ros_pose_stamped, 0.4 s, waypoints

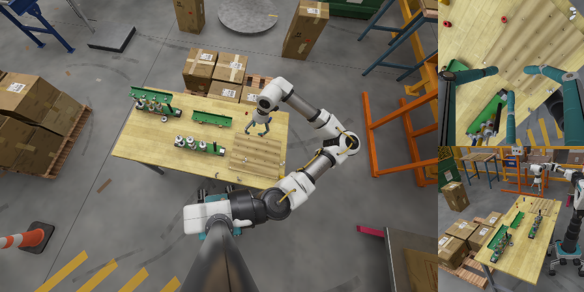R 419 -265 235, 0 0 -100, -98 22 0, 53, tips 0 -33 199, 29 17 199, -28 16 199. Base. Camera 42 -17 1046, 36 -4 -93, -13 -99 0
pose: {position: {x: 0.4192, y: -0.2646, z: 0.2354}, orientation: {x: -0.624, y: 0.782, z: 0.001, w: 0.001}}
gripper: {position: 0.0530}
thumb: {thumb_x: 0.0000, thumb_y: -0.0332, thumb_z: 0.1991}
index: {index_x: 0.0288, index_y: 0.0166, index_z: 0.1993}
middle: {middle_x: -0.0280, middle_y: 0.0161, middle_z: 0.1995}
base: {forward: 0.0000, left: 0.0000, turn_left: 0.000}

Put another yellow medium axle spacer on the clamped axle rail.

pose: {position: {x: 0.4859, y: -0.2936, z: 0.1954}, orientation: {x: -0.625, y: 0.780, z: 0.000, w: 0.002}}
gripper: {position: 0.0260}
thumb: {thumb_x: 0.0000, thumb_y: -0.0232, thumb_z: 0.1985}
index: {index_x: 0.0185, index_y: 0.0106, index_z: 0.1978}
middle: {middle_x: -0.0175, middle_y: 0.0100, middle_z: 0.1980}
base: {forward: -0.0001, left: 0.0008, turn_left: 0.000}
